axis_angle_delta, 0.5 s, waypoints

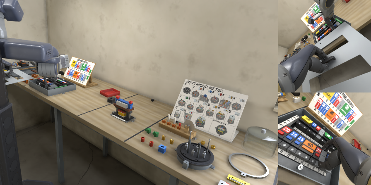R 627 41 67, 0 1 -100, 82 -58 0, 40, tips 15 12 124, 24 68 125, 7 68 126, -10 43 56, -22 42 51. L 479 302 153, 0 0 -100, -80 60 0, 6, tips 15 -35 124, 24 -55 125, 6 -56 125, -10 -43 55, -22 -41 51. Base. Camera -1010 -726 658, 94 1 -34, 4 -100 9

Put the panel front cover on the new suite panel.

right position: 0.0 0.0 0.2; rotation: 0.84 -0.49 0.24 0.1; gripper: 6.2; thumb: 0.0 -0.7 0.0; index: 0.0 1.5 0.0; middle: 0.0 1.6 0.0; ring: 0.0 -0.1 0.4; little: 0.0 -0.1 0.3
left position: 0.0 -0.1 0.2; rotation: -0.64 -0.75 -0.14 0.3; gripper: 0.0; thumb: 0.3 -2.3 -0.9; index: -0.3 1.2 -0.5; middle: -0.1 1.1 -0.6; ring: 0.0 0.1 0.1; little: 0.0 0.0 0.0
base: 0.0 0.0 0.0
